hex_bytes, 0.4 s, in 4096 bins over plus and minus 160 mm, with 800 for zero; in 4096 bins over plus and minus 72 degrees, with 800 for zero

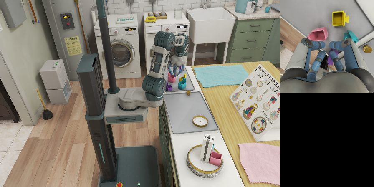R 215 852 1422, -15 98 9, -1 9 -100, 24, tips 0 -22 157, 22 0 157, 0 22 157, -21 0 157. Base. Camera 961, -3 59 81, 100 5 0

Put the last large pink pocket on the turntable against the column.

7C276B877800800800D91800800800800800800800800800800800800800800800
